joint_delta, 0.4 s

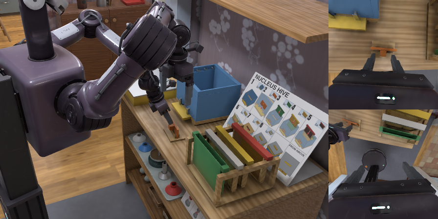R joints -12 141 41 120 -74 51 152, 384 -224 364, 0 0 -100, 0 -100 0, 110. L joints 103 14 -118 96 -52 -11 150, 541 -12 96, 38 -15 -91, -36 -93 0, 44. Torso joints 739. Base. Camera -257 -927 900, 55 65 -53, 77 -64 1

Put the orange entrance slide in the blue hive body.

R500500500499500500500500 L490500496491510502487500 B500500500
